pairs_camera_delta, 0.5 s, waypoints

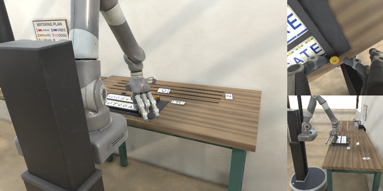R -10 80 1103, 12 95 28, 45 20 -87, 48, tips 0 -36 160, 30 108 169, 0 35 164, -30 108 170. Base. Camera 1382, -6 -92 -38

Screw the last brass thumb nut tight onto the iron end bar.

position x=+0 y=+0 z=+0 rotation rx=+0.0 ry=-0.1 rz=+0.0 grip=+17 thumb thumb_x=+0 thumb_y=-9 thumb_z=+8 index index_x=+0 index_y=+16 index_z=-11 middle middle_x=+0 middle_y=+7 middle_z=+8 ring ring_x=+0 ring_y=+16 ring_z=-12 | base forward=+0 left=+0 turn_left=+0.0
